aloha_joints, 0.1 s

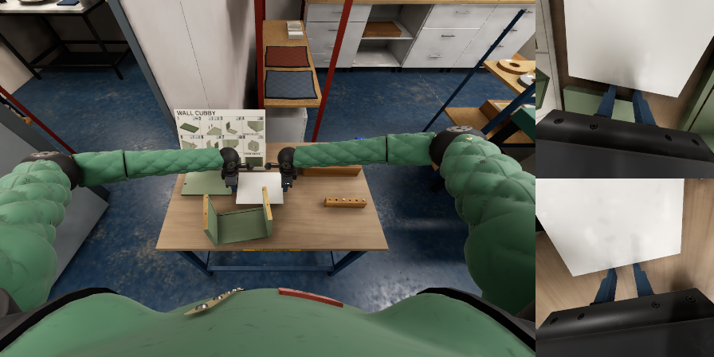R joints 67 32 -106 97 64 -65 -16, 676 -83 24, 0 0 -100, 100 -1 0, 30. L joints 59 40 -96 99 61 -69 -25, 676 159 23, 0 0 -100, -100 1 0, 30. Torso joints 888. Base. Head 0 54. Camera 139 1 857, 57 0 -82, 0 -100 0
[1.030, 0.701, -1.672, 1.724, 1.056, -1.206, -0.438, 0.27, 1.165, 0.563, -1.855, 1.692, 1.119, -1.141, -0.282, 0.27, 0.888, 0.000, 0.000, 0.000, 0.000, 0.950]

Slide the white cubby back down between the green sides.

[1.030, 0.696, -1.672, 1.723, 1.054, -1.208, -0.433, 0.27, 1.172, 0.555, -1.866, 1.689, 1.123, -1.134, -0.275, 0.27, 0.888, 0.000, 0.000, 0.000, 0.000, 0.950]
